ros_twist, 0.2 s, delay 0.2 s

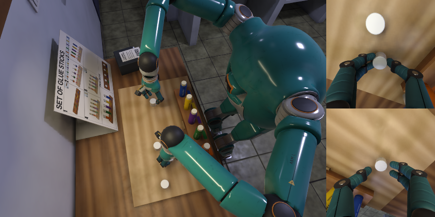R 503 -67 63, 0 1 -100, 60 -80 -1, 40, tips 0 -29 146, 12 29 147, -12 28 147. L 486 214 36, 1 0 -100, -90 -43 -1, 23, tips 0 20 145, 12 -19 147, -12 -19 146. Base. Camera 545 392 780, -9 -48 -87, -98 22 -1

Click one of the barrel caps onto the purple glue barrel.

right_twist: {linear: {x: 0.000, y: 0.000, z: 0.000}, angular: {x: 0.00, y: 0.00, z: 0.00}}
right_gripper: {position: 0.041}
right_thumb: {thumb_x: 0.000, thumb_y: 0.000, thumb_z: 0.000}
right_index: {index_x: 0.000, index_y: 0.000, index_z: 0.000}
right_middle: {middle_x: 0.000, middle_y: 0.000, middle_z: 0.000}
left_twist: {linear: {x: -0.098, y: -0.107, z: 0.169}, angular: {x: 0.00, y: 0.00, z: 0.49}}
left_gripper: {position: 0.008}
left_thumb: {thumb_x: 0.000, thumb_y: 0.000, thumb_z: 0.000}
left_index: {index_x: 0.000, index_y: 0.000, index_z: 0.000}
left_middle: {middle_x: 0.000, middle_y: 0.000, middle_z: 0.000}
cmd_vel: {linear: {x: 0.000, y: 0.000}, angular: {z: 0.00}}
